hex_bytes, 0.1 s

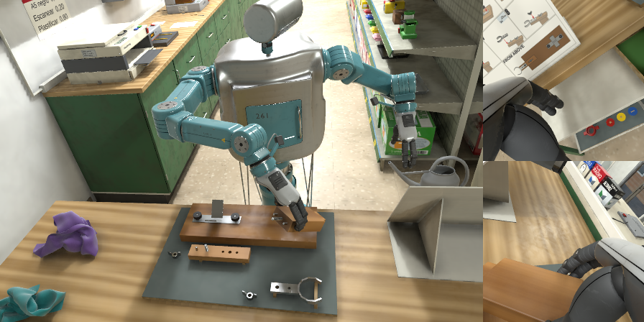R 38 654 659, 6 100 7, 53 3 -85, 62, tips 15 9 125, 24 85 125, 6 85 125. L 433 730 978, -1 99 13, -4 -13 99, 96, tips 15 12 123, 21 -106 124, 4 -106 125. Base. Camera 812, -8 58 81, 99 13 0

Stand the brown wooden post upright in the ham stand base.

8527D87C380A6F470C837800800800800800800800800800800800800800800800000800800800800800800800800800800800800
